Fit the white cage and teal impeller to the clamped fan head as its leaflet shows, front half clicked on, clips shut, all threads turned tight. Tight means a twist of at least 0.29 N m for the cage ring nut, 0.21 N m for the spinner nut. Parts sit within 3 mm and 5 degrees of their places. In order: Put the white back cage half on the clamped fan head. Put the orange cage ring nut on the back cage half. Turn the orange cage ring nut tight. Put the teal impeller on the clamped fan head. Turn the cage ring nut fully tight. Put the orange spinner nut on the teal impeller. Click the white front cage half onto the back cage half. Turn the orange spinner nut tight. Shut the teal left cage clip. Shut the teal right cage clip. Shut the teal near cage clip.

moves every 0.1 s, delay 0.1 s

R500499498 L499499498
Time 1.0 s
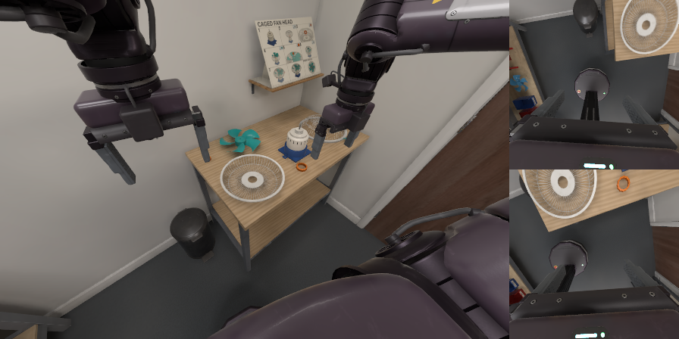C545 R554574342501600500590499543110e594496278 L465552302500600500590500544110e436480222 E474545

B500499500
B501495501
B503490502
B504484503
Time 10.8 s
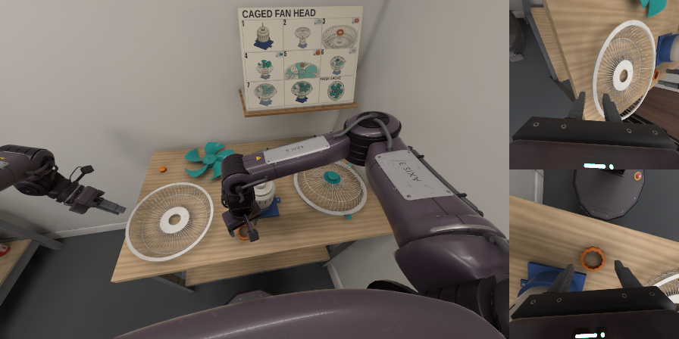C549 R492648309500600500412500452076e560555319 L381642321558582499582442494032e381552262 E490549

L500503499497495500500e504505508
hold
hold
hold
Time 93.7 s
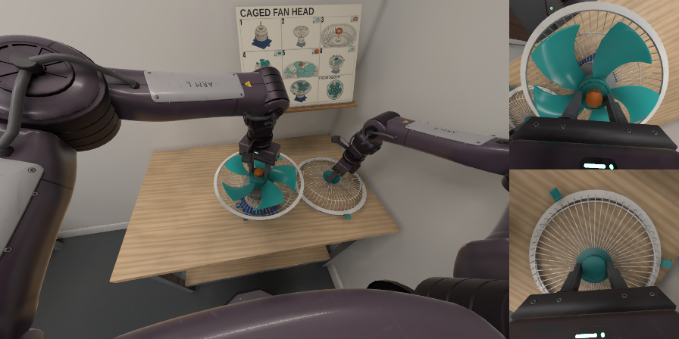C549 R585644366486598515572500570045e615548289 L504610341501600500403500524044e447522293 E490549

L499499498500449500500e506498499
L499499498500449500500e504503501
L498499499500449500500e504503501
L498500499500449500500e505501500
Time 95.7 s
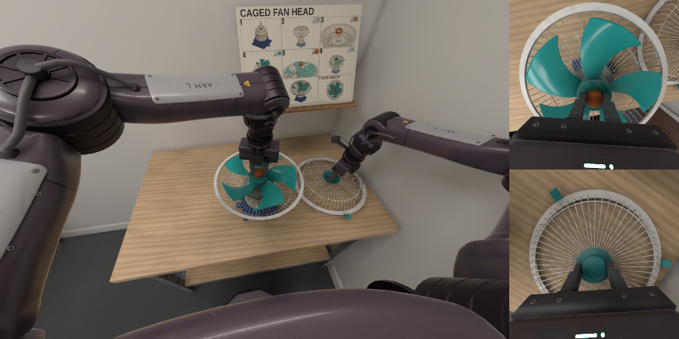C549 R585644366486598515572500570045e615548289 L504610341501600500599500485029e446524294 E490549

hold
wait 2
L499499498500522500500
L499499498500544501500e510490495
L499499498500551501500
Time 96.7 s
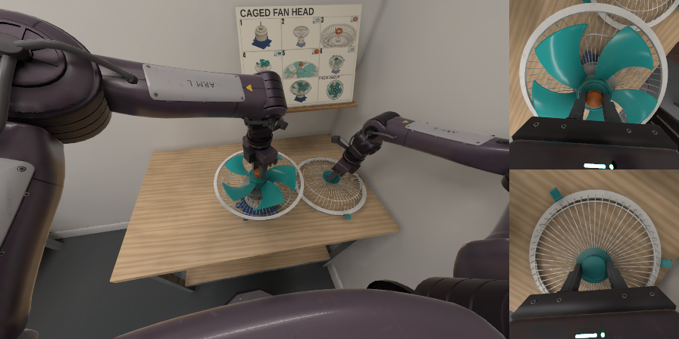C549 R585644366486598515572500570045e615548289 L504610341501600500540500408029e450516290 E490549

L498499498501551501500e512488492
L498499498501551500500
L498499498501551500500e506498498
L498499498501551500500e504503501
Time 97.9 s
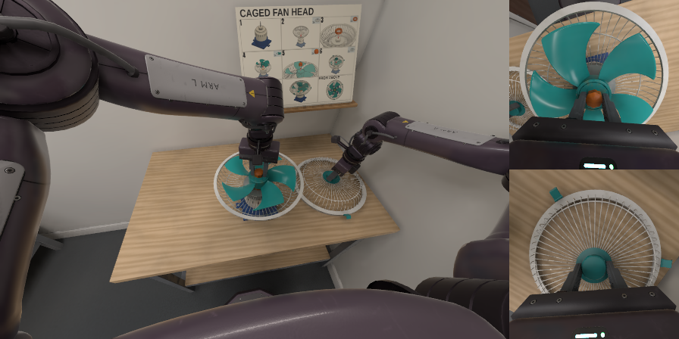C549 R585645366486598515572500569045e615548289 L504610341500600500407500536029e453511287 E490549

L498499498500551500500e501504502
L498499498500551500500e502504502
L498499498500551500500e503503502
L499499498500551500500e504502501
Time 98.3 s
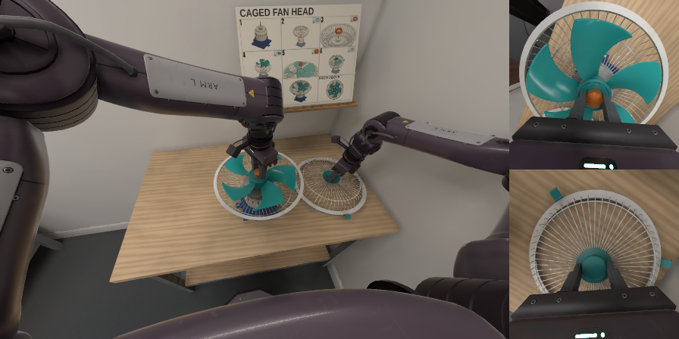C549 R585644365486598515572500570045e615547289 L504610341500600500459500591029e452511287 E490549

L499499498500551500500e504501500
L499499498500551500500e504502500
L499499498500551500500e503504501
L499499498500551500500
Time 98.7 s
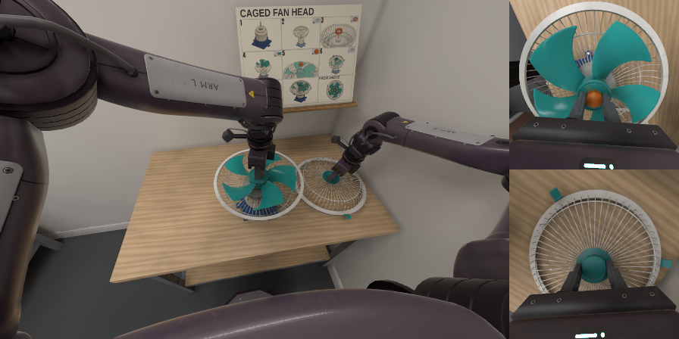C549 R585644365486598515572500570045e615548289 L504610341500600500535500594029e452511287 E490549

L499499498500548500515
L498499498500532500500
L498499498500514500500
hold
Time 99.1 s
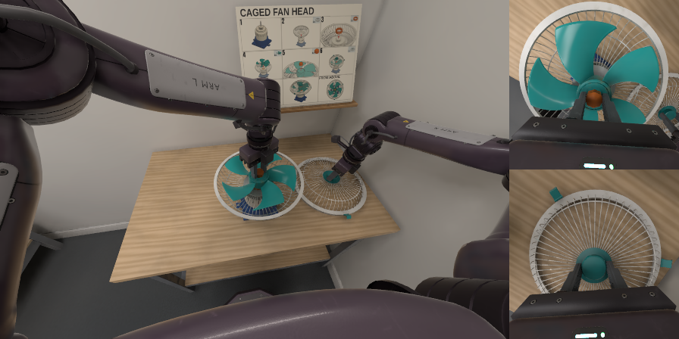C549 R585644366486598515572500570045e615547289 L504610341500600500581500559040e454508285 E490549

L499499499501501500500
hold
hold
hold
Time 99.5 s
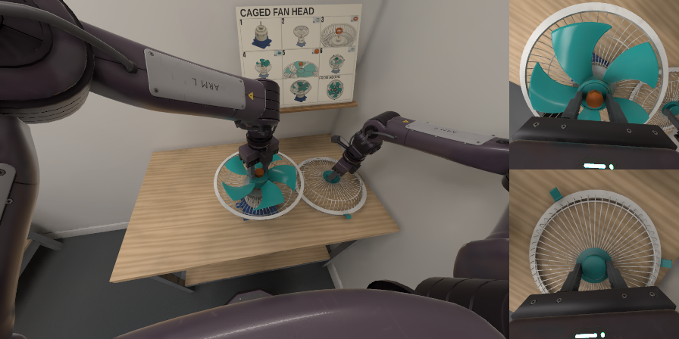C549 R585644366486598515572500570045e615547289 L504610341500600501582500557044e455508285 E490549

hold
L499499498500478500500
L499499498500456500500
L499499499500449500500
L499500499500449499500
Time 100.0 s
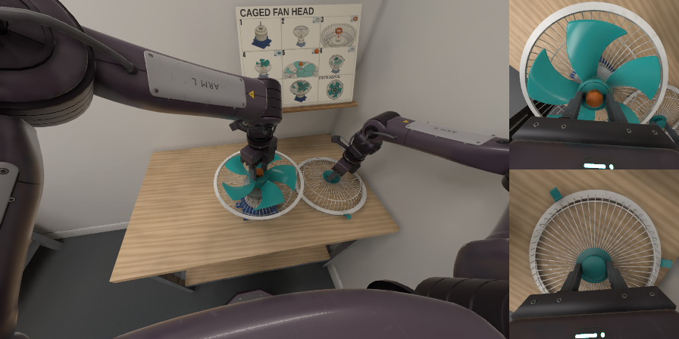C549 R585644366486598515572500570045e615547289 L504609341500600500551500586044e452512287 E490549

L499499499500449499500
L499499498500449500500
L499499498500449500500
L499500498500449500500
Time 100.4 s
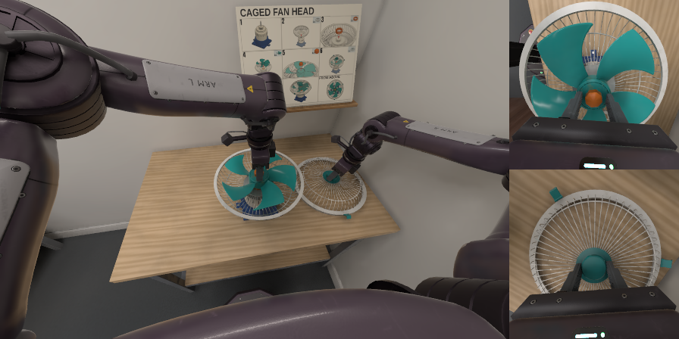C549 R585644366486598515572500570045e615547289 L504609341500600500475500597044e449518291 E490549

L499500498500449500500
L499499498500449500500e501510505
L499499498500449500500e504504502
L499499498500449500500e504503501
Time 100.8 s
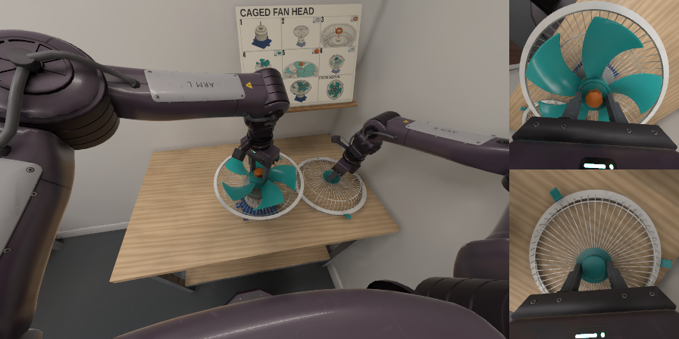C549 R585644366486598515572500569045e615548289 L504610341500600500414500551044e448521293 E490549

L499500498500449500500e504503501
L499499499500449500500e505501500
L499499498500448500500e505501500
L499499498500448500500e504501500
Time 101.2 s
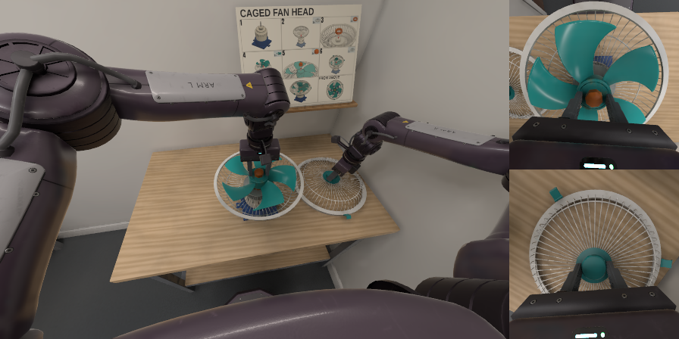C549 R585644366486598515572500569045e615548289 L504609341500600500403500475044e448522293 E490549

L499500498500449500500e504502501
L499500498500449500500e504502501
L499499498500449500500e504502500
L499499498500449500500e504502500
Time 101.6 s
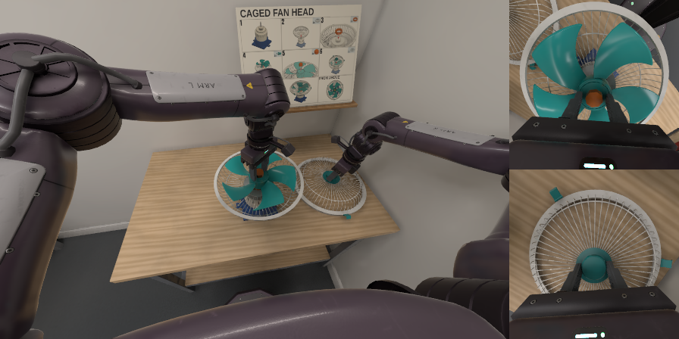C549 R585645366486598515572500570045e615548289 L504610341500600500449500414044e448522293 E490549

L499499498500449500500e504502501
L500499498500449500500e504502501
L499500498500449500500e504503501
L499500498500452500460e504504501
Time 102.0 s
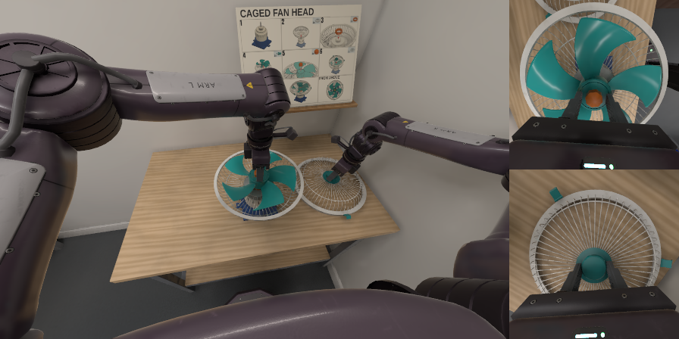C549 R585645366486598515572500569045e615548289 L504610341500600500525500403044e448522293 E490549

L499499499500468500460
L499499499500486500460e505501500
hold
L499499498500499499500
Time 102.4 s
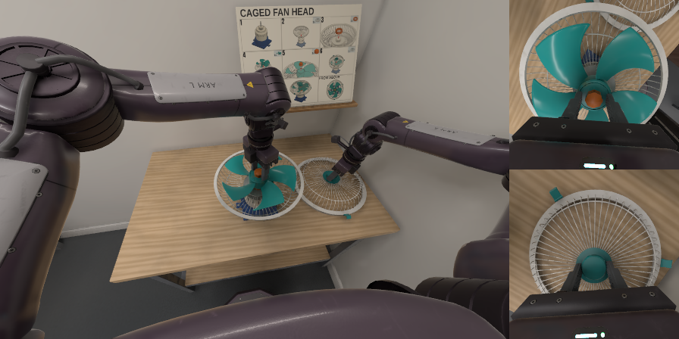C549 R585644366486598515572500569045e615548289 L504610341500600500561500421039e448522293 E490549

L499499498500500499468
hold
hold
L499499498500500500500
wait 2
L499499498500521500500
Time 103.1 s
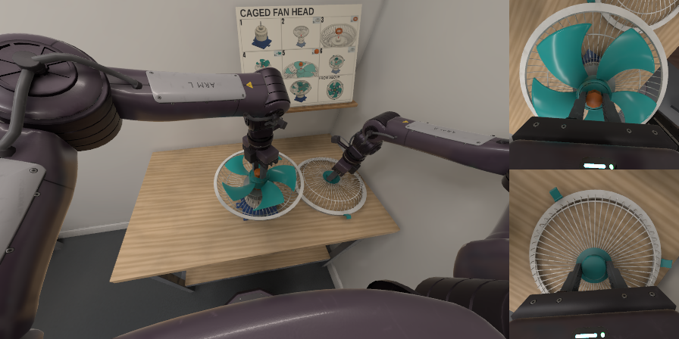C549 R585644366486598515572500569045e615548289 L504610341500600500561500421029e448522293 E490549

L499499498500543500500e509490495
L499499498500550500500
L499499498500550500500
L499499498500550500500e510488492
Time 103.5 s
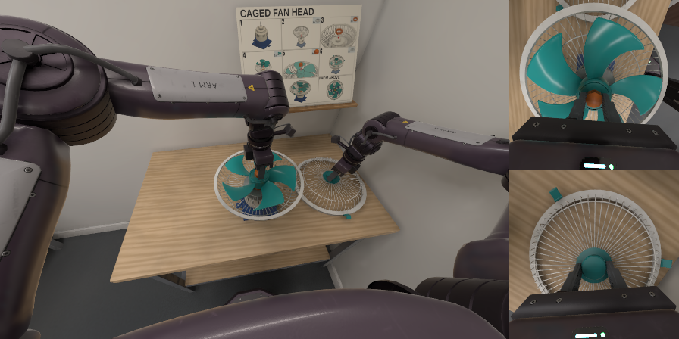C549 R585645366486598515572500570045e615548289 L504610341500600500505500400029e450517291 E490549

L499499498500550500500
L499499498500550500500
L499499498500550500500e507495496
L499499498500550500500e504500499
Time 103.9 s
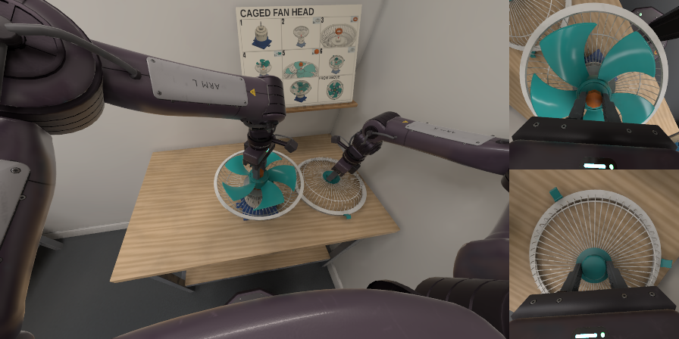C549 R585644366486598515572500570045e615548289 L504610341500600500434500425029e453512288 E490549

L499499498500550499500e503502501
L499499498500551499500e502503501
L499499498501551499500e502502501
L499499498501550499500e502501501
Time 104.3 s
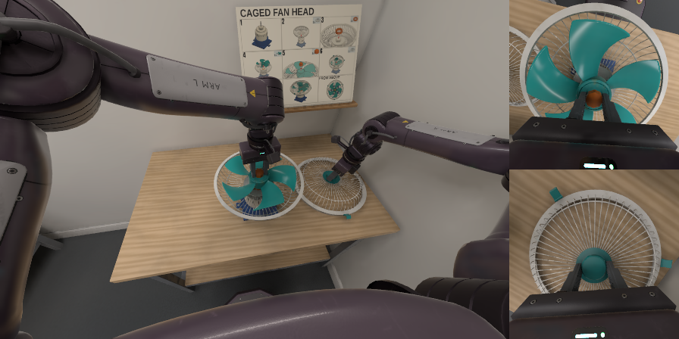C549 R585644366486598515572500570045e615547289 L504609340500600499400500492029e453511287 E490549

L499499498500550499500e502502502
L499499498500550499500e502503502
L500499498500550499500e502504502
L500499498500551499500e503503501
